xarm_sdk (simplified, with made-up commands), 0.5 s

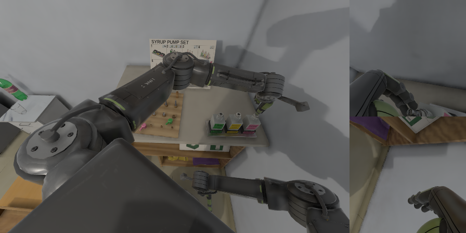R 241 -77 686, -36 -56 -75, 91 -4 -40, 96, tips 15 -12 123, 21 106 124, 4 106 125, -13 107 122, -28 104 102. L 613 -37 961, 1 -2 -100, -99 16 -1, 5, tips 16 -36 124, 24 -57 125, 6 -55 125, -10 -41 59, -21 -40 54. Base. Head 37 53. Camera 83 45 1421, 47 36 -80, 61 -79 0
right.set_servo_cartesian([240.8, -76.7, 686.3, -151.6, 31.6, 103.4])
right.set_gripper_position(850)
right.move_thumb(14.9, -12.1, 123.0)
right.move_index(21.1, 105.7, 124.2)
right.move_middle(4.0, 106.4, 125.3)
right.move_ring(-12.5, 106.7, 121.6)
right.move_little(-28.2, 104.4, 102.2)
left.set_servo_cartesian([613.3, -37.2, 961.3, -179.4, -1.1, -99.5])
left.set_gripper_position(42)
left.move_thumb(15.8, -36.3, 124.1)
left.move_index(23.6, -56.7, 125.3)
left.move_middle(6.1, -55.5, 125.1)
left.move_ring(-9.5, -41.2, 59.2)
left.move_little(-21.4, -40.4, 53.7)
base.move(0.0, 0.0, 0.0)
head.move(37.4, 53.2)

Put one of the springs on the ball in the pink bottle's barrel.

right.set_servo_cartesian([240.8, -76.6, 686.3, -151.6, 31.7, 103.5])
right.move_thumb(14.9, -12.0, 123.1)
right.move_index(21.1, 105.6, 124.3)
right.move_ring(-12.6, 106.7, 121.6)
left.set_servo_cartesian([613.3, -37.2, 953.8, -179.4, -1.1, -99.5])
left.set_gripper_position(1)
left.move_thumb(15.4, -42.3, 123.0)
left.move_index(23.0, -54.5, 124.8)
left.move_middle(6.0, -52.7, 124.0)
left.move_ring(-9.6, -41.3, 59.1)
left.move_little(-21.2, -40.5, 53.6)
base.move(-0.1, 0.1, 0.0)
